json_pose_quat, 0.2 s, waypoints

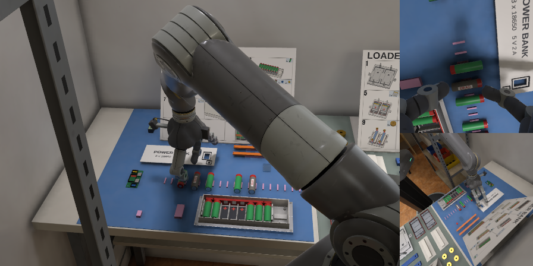R 681 -94 53, 1 -2 -100, 52 -86 3, 52, tips 0 -40 166, 30 125 157, 0 35 164, -30 124 157. Base. Camera -150 449 860, 67 -47 -57, -60 -79 -5
{"arm": {"position": [0.681, -0.094, 0.053], "rotation": [0.012, 0.963, 0.268, 0.003], "gripper": 0.052, "thumb": [0.000, -0.040, 0.166], "index": [0.030, 0.125, 0.157], "middle": [0.000, 0.035, 0.164], "ring": [-0.030, 0.124, 0.157]}, "base": [0.000, 0.000, 0.000]}

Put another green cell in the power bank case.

{"arm": {"position": [0.658, -0.113, 0.053], "rotation": [0.028, 0.991, 0.127, 0.003], "gripper": 0.037, "thumb": [0.000, -0.033, 0.158], "index": [0.030, 0.124, 0.157], "middle": [0.000, 0.026, 0.160]}}
